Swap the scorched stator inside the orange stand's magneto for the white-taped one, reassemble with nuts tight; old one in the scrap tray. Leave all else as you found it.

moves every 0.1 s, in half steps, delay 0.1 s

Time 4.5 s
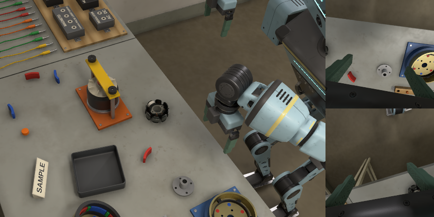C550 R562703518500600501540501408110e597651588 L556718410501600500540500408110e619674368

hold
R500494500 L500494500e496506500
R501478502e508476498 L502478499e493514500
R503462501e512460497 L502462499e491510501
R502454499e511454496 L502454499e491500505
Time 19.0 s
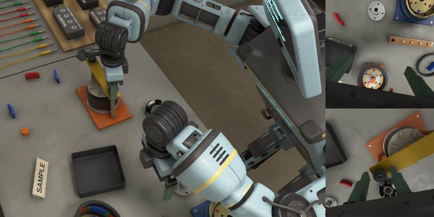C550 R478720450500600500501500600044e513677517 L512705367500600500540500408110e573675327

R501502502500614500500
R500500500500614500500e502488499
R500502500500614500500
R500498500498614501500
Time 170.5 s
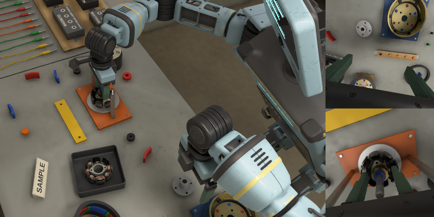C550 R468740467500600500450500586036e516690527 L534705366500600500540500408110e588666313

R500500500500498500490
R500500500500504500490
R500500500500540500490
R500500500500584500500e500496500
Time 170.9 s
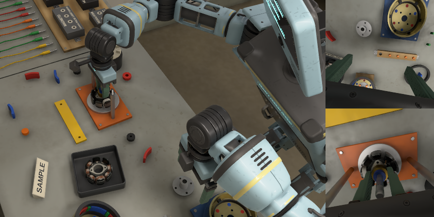C550 R468741467500600500452500588031e516690527 L534706366500600500540500408110e588666313

R500500500500606500500
R500500500500612500500
R500500500500614500500e500500500
R500500500500614500500
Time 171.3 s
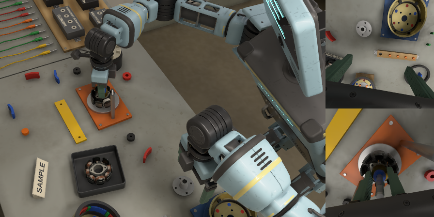C550 R468741467500600500528500596031e516690527 L534706366500600500540500408110e588666313

R500500500500614500500
R500500500500616500500e500498500
R500500500500614500500
R500500500501612502500
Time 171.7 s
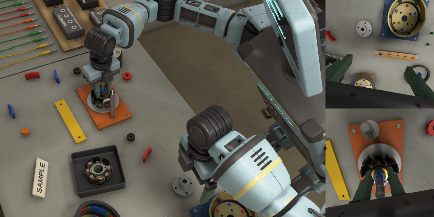C550 R468741467501600500591500541031e516690527 L534705366500600500540500408110e588666313

R500500500501614502500e501498502
R500500500501614502500
R500500500501614502500
R500500500501614502500
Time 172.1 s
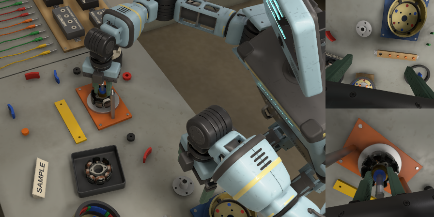C550 R468741467501600500586499449031e516691527 L534706366500600500540500408110e588666313

R499500498501614502500e500496500
R499500498501616502500
R498500501501614502500
R498500501501614502500
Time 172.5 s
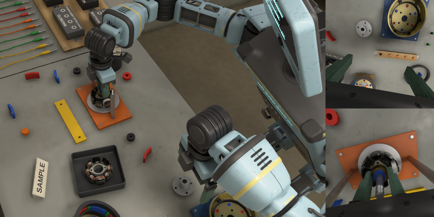C550 R468741467501600499528499404031e516691527 L534706366500600500540500408110e588666313

R498500501501614502500e500496500
R498500501501614502500
R498500501501614502500
R498500501501614502500
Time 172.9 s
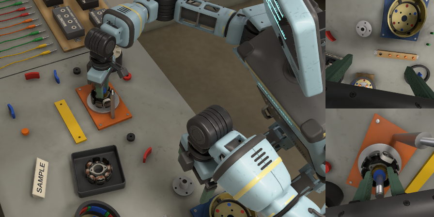C550 R468741467500600499437500422031e516691527 L534706366500600500540500408110e588666313

R498500501501614502500e500498500
R498500501501614502500
R498500501500614500500
R498500501500596500500e500498500
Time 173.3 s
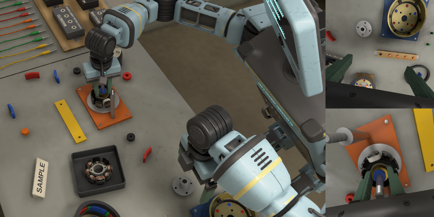C550 R468741467500600499401500485031e516692527 L534706366500600500540500408110e588666313

R498500501500566500518
R500500500502534499500
R500500500502514499500
hold
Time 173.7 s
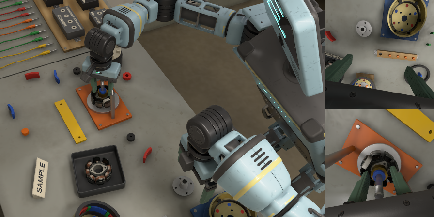C550 R468741467500600500404500528049e516691526 L534706366500600500540500408110e588666313

hold
hold
hold
R503500501500492500500
R503500501500452500500
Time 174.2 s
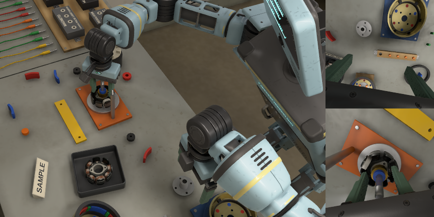C550 R468741467500600500403500526049e516691527 L534706366500600500540500408110e588666313

R500500500500410500500
R500500500500390500500e501498502
R500500500500386500500
R500500500500386500500
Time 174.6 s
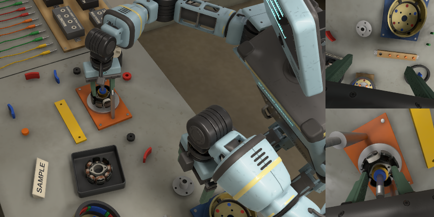C550 R468741467500600500412500453049e516691527 L534705366500600500540500408110e588666313

R500502500500386500500e501498502
R500500500500386500500
R500498500502386499500
R500500500502386499500e500498500
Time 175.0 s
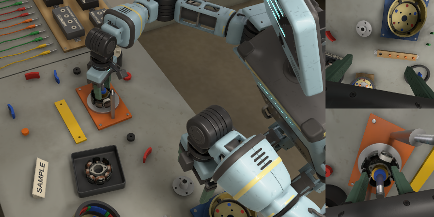C550 R468741468500600500478500402049e516691527 L534706366500600500540500408110e588665313

R499500498500386500500
R500500500500386500500
R500500500502386499500e500496500
R500500500502388499500
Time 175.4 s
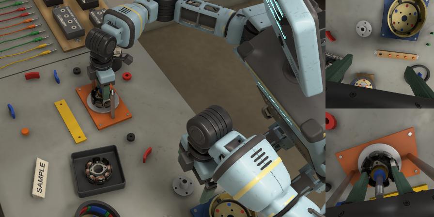C550 R468741468500600500559500420049e516691527 L534706366500600500540500408110e588666313

R500498500500388500500
R500500500500386500500e501498502
R500500500500386500500
R500500500502386499500
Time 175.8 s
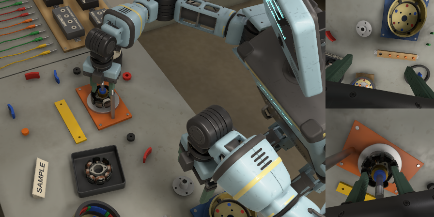C550 R468741467500600500600500492049e516690527 L534705366500600500540500408110e588666313

R500502500502386499500e499498498
R500500500500388500500
R500498500500386500500
R500500500500386500500e500498500
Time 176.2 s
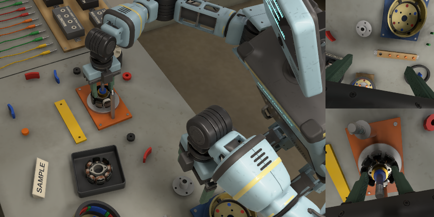C550 R468741467500600500572500570049e516691527 L534706366500600500540500408110e588666313

R500500500500386500500
R500500500500388500500
R500502500502386499500e499498498
R500500500502386499500
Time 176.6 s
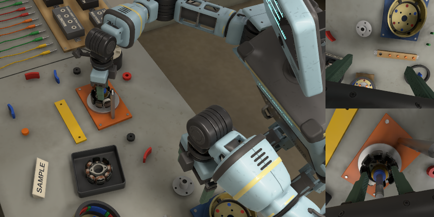C550 R468741467500600500494500600049e516690527 L534706366500600500540500408110e588666313

R500498500500408500500
R500500500500434500460
R500502500500462500460
R500500500500486500460
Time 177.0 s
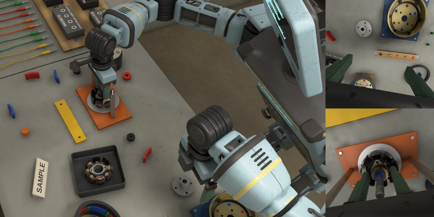C550 R468741467500600500445500583031e516691527 L534706366500600500540500408110e588666313

R500500500500498500490
R500500500500504500490
R500500500500538500490
R500500500500582500500e500494500
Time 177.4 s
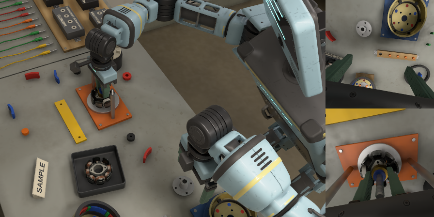C550 R468741467500600500454500589031e516691527 L534706366500600500540500408110e588666313

R500500500498606501500
R500500500498612501500
R500500500498612501500
R500500500498614501500e501496502
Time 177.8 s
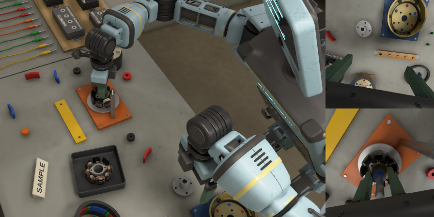C550 R468741467500600500533500594031e516691527 L534706366500600500540500408110e588666313

R500500500498612501500
R500500500498614501500
R500500500499614503500
R500500500499612503500e502500503
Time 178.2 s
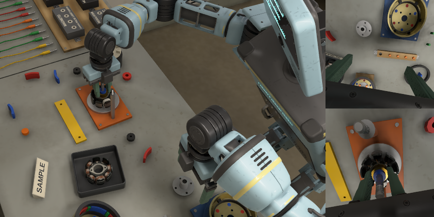C550 R468741467501600500596499528031e516691527 L534706366500600500540500408110e588666313

R500500500499612503500
R500500500499614503500e502498503
R500500500501612502500
R501500502501612502500
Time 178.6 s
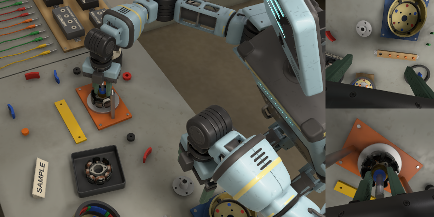C550 R468741467501600500589499455031e516691527 L534706366500600500540500408110e588665313

R501500502501612502500e502498503
R501500502501612502500
R500500500501612502500
R500500500500612500500e501500502
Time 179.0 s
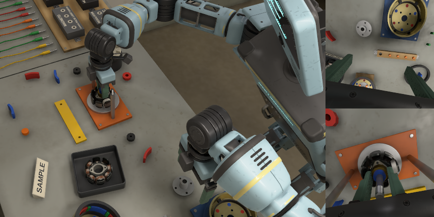C550 R468741467500600500516500401031e516691527 L534706366500600500540500408110e588665313

R502500499500614500500
R502500499500612500500
R502500499500586500500e501498502
R502500499500556500500
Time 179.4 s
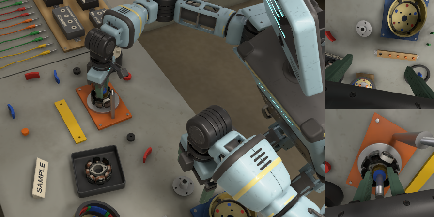C550 R468741467500600500448500415031e516691527 L534706366500600500540500408110e588666313

R502500499500538500500
R502500499500534500500
R502500499500534500500
R502500499500534500500
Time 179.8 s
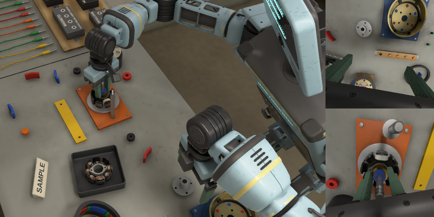C550 R468741467500600500427500432031e516691527 L534706366500600500540500408110e588666313

R502500499500534500500
R502500499500532500500
R502500499500522500500
hold
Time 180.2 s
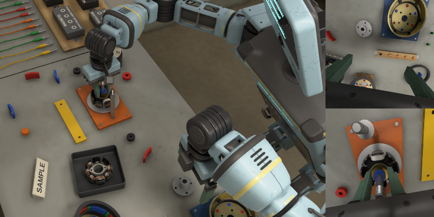C550 R468741467500600500416500447031e516692527 L534706366500600500540500408110e588666313

hold
R502500499500510500500e501494502
R502500499500520500500e501494502
R502500499500524500500
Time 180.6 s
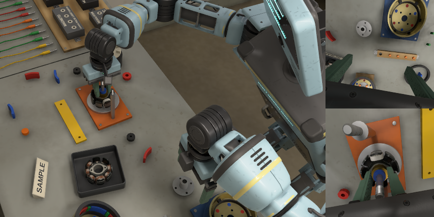C550 R468741467500600500412500452031e516691527 L534706366500600500540500408110e588665313

R502500499500524500500
R502500499500518500500
hold
hold
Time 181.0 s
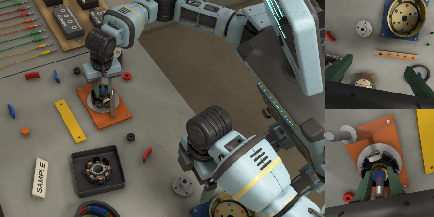C550 R468741467500600500408500460031e516691527 L534706366500600500540500408110e588666313

R500500500500506500518
hold
hold
R500500500
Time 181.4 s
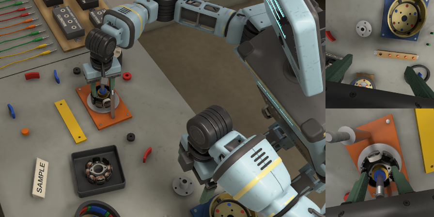C550 R468741467500600500407500462049e516691527 L534706366500600500540500408110e588666313

R500498500500500500500
R500486500500490500500
R500470500500474500500
R501448502500448500500
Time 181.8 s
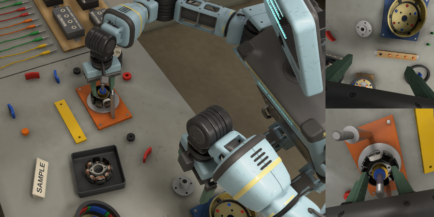C550 R468738467500600500411500454049e516690527 L534706366500600500540500408110e588666313

R499430505500424500500
R500418519500408500500e504464507
R500420535502400499540
R499434554502398499540
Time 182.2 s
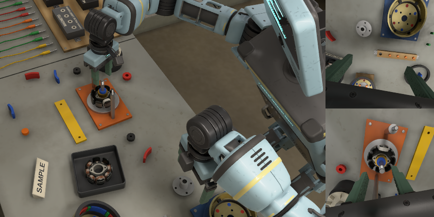C550 R468721472500600500457499410050e517684528 L534706366500600500540500408110e588666313

R500454567502400499540
R500476579502402499540
R501496583502404499531
R500512586502404499500e535504551
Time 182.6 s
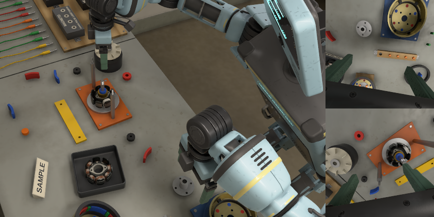C550 R469715488500600500530500404108e522683537 L534706366500600500540500408110e588666313

R501522583500404500500e539506549
R501528581499402498500e535510544
R499534577502404499500
R500542574502404499500
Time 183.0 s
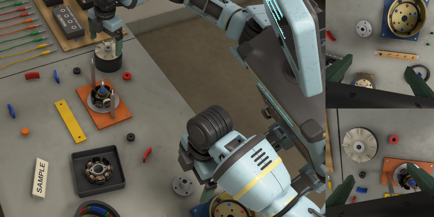C550 R469723508500600500590500456110e530685547 L534706366500600500540500408110e588666313

R500548570500404500500
R501550560500412500500
R500540539500436500500
R500526519500460500500
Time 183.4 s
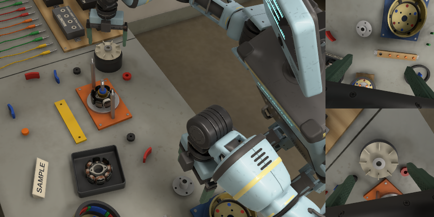C550 R469732519500600499599500511110e536688553 L534705366500600500540500408110e588666313

R499512505501482502500
R501504502
R500500500500500500500
R500500500
